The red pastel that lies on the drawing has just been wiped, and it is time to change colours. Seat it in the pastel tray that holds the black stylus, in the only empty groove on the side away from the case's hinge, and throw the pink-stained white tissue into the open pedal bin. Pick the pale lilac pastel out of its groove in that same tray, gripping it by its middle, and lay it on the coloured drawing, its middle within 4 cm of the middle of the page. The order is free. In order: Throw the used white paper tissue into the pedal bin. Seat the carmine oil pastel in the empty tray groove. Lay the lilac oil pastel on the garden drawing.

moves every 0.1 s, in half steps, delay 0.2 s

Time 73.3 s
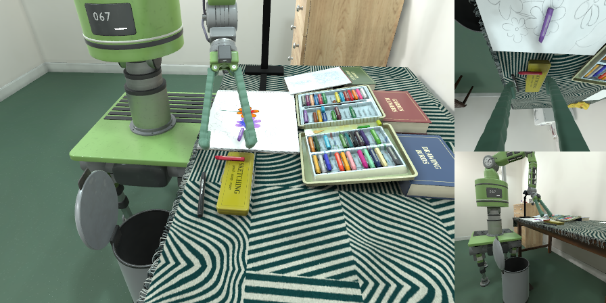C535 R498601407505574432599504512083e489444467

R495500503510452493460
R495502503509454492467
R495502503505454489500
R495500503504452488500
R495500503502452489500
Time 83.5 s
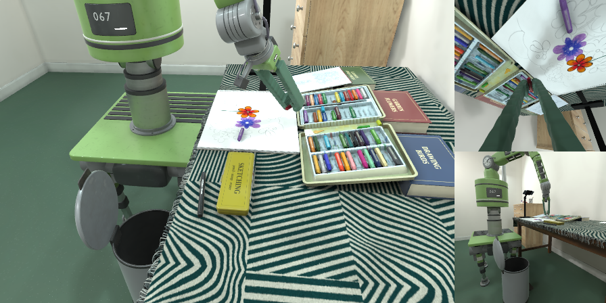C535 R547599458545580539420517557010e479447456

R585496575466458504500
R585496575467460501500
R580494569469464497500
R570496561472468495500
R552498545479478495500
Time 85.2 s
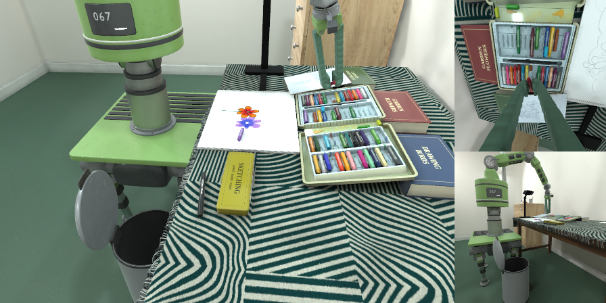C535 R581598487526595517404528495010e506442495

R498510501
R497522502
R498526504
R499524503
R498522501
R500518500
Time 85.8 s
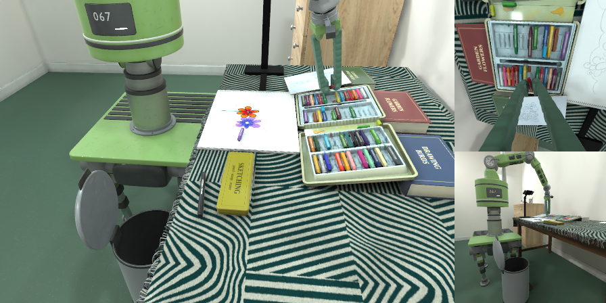C535 R580602488526595517404528495010e507444495

hold
hold
R500502500
hold
hold
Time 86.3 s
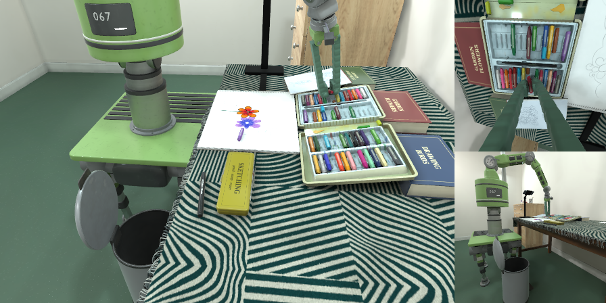C535 R580605488527595517404528495010e508447495

hold
R501500502
hold
hold
hold
R501500502500500500510
R501500502500500500508
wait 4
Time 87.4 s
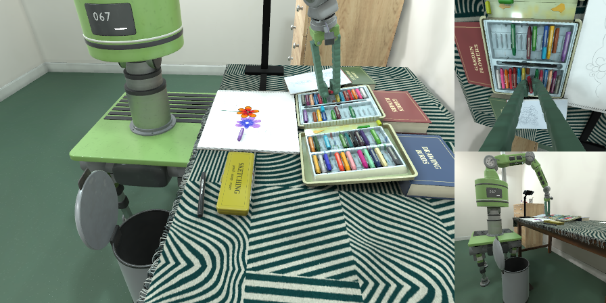C535 R580605488526595517404528495010e508447495

hold
hold
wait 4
R500490500
R500472500
R500462500
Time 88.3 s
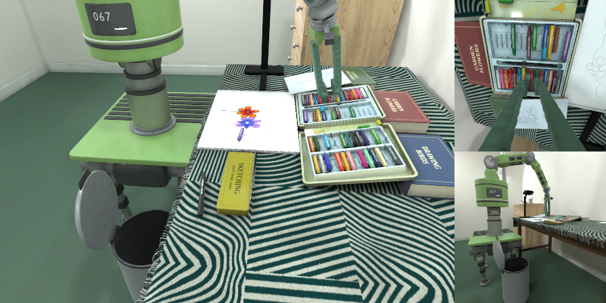C535 R580606488526595517404528495018e508447495

R500462500
R500472500
hold
hold
R500500500
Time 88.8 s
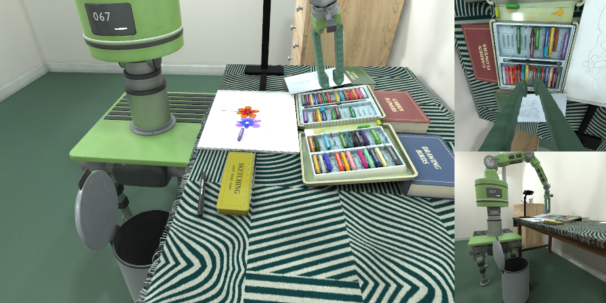C535 R580598488527595517404528495018e506440496

hold
hold
R493500493510510500540
R484500487522522500540
R480500482530532499540
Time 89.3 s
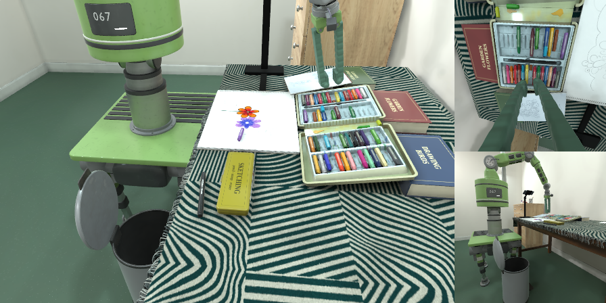C535 R580597488527595518404528496018e506440496

R478500481535538498540
R478500479538540496540
R478498479537540494537
R478498479536540493500
R478500479536540493500
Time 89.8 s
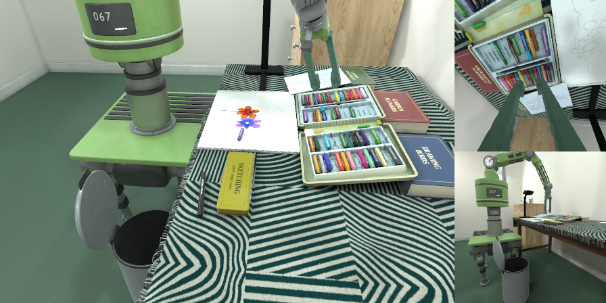C535 R574597483538586535410525536039e501443483

R479500476535542491500
R479498476534544489500
R478498479532544490500
R477498477529544490500
R476500475528546488500
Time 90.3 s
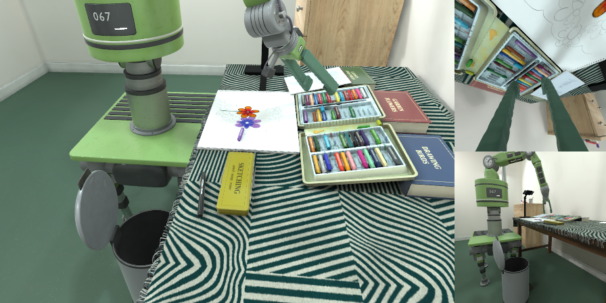C535 R568596477560569541435513575063e492449468

R476500475527548489500
R476504472522548490500
R476510472516550492500
R478518471512552492500
R479524473505550494500
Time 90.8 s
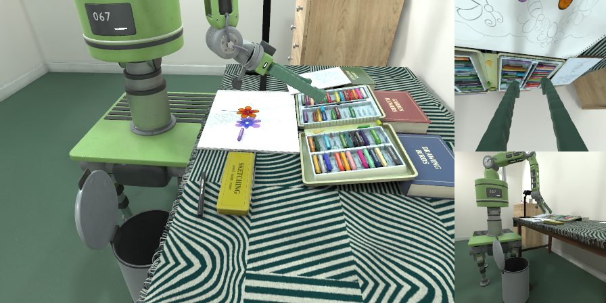C535 R562597470581554524474497597063e486456460

R482526476498540497500
R485522486494528499500
R493512493494514499500
hold
R500502500500502500500
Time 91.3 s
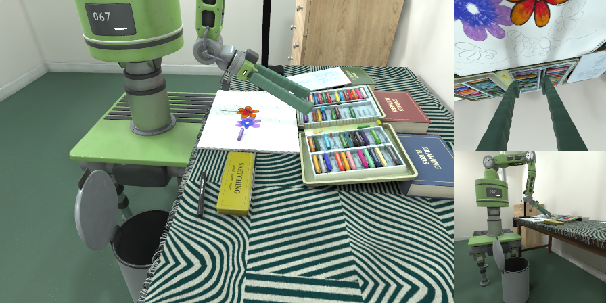C535 R557602464586550494510496599063e491464463

R500500500
hold
hold
hold
R505508504
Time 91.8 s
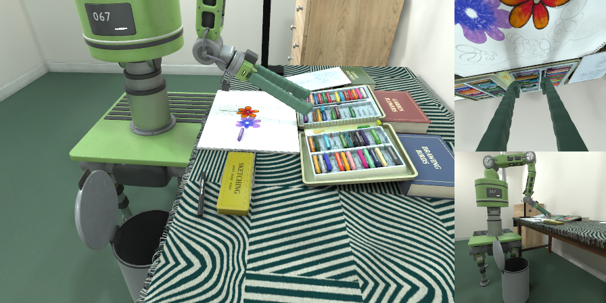C535 R557602464586550492511496599063e492465464

R506516505
R506520505
R504520502
R503518501
R502512499
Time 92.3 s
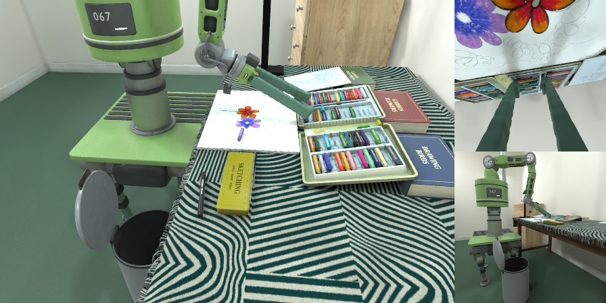C535 R558606465586550492511496599063e493468465

R502508499
R502508499
hold
R499504503
hold
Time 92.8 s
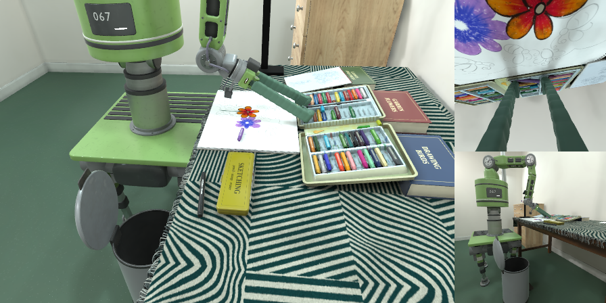C535 R558608464586550492511496599063e493471465

hold
R499504503501500502488
hold
hold
hold
hold
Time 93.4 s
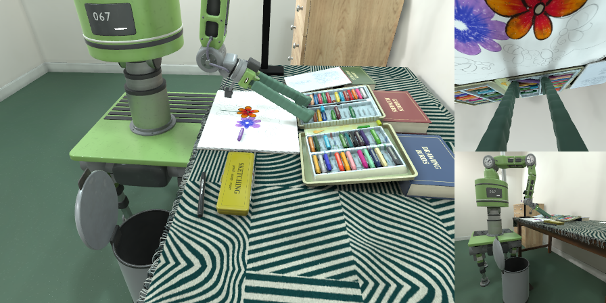C535 R558609464586550492511497599064e493471466

R499504503
hold
hold
hold
R498506497
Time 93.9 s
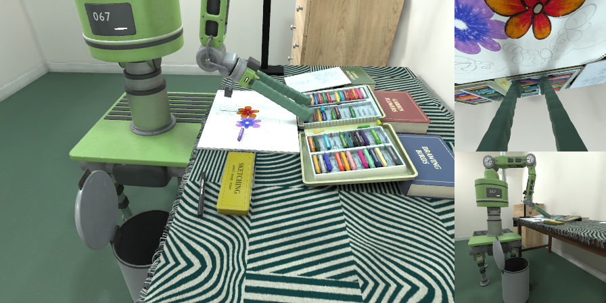C535 R558608465586550492511497599054e493471466

R498504494500500500500
R498504489
R498504487500500500500
R497504485
R498504487
R498504487
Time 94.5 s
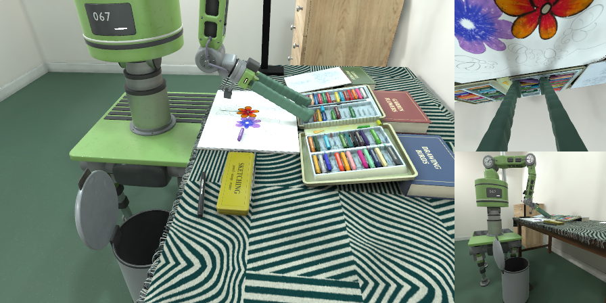C535 R558608463586550492511498599053e492471465

R500504486
R499504484
R501504487
hold
R501504497
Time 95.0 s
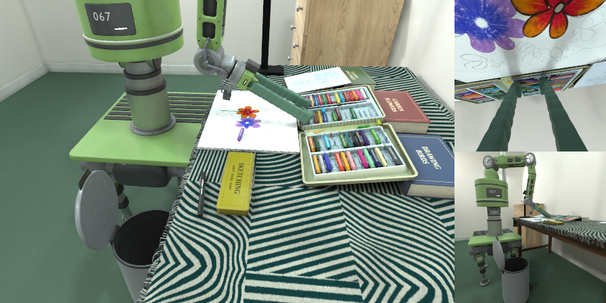C535 R557608460586550492511498599052e490471463

hold
hold
R500500500
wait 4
R501502497
R501504494
R502504492
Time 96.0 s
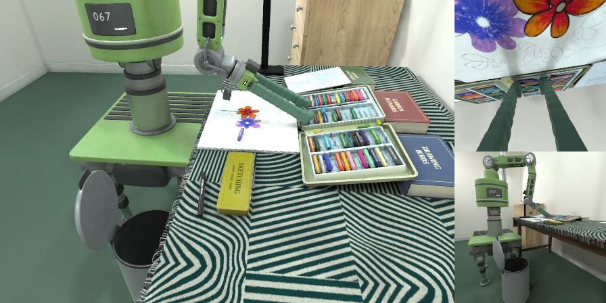C535 R557608460586550492511498599052e490471463

R502504492
R502504492
hold
hold
hold
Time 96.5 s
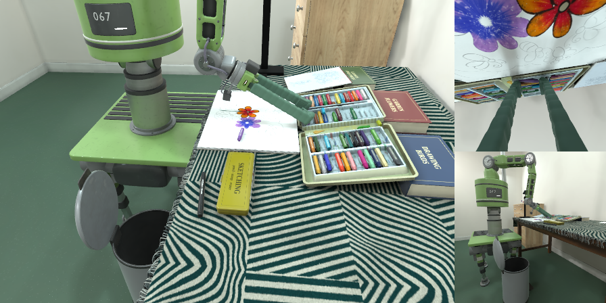C535 R557608459586550492511498599052e490471462

hold
hold
hold
hold
hold
